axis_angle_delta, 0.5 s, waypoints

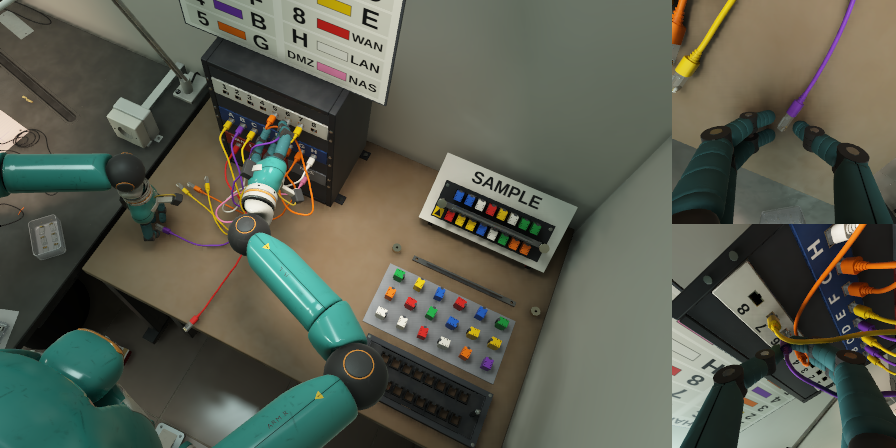R 674 -45 297, 95 29 -8, -23 51 -83, 13, tips 0 -6 145, 12 12 143, -12 36 147. L 474 184 17, 0 1 -100, -87 -49 0, 19, tips 0 18 145, 12 -18 147, -12 -17 146. Base. Camera 160 -395 1171, 40 17 -90, 46 -89 3

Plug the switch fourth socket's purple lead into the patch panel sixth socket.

right position: 0.5 0.4 -0.4; rotation: 0.04 -0.75 -0.67 7.0; gripper: 0.0; thumb: 0.0 1.4 -0.7; index: 0.0 -2.2 -1.2; middle: 0.0 -0.4 0.0
left position: -0.1 0.0 -0.3; rotation: 0.25 0.97 0.00 0.4; gripper: 1.9; thumb: 0.0 0.0 0.0; index: 0.0 -0.1 0.0; middle: 0.0 0.0 0.0
base: 0.0 0.0 0.0
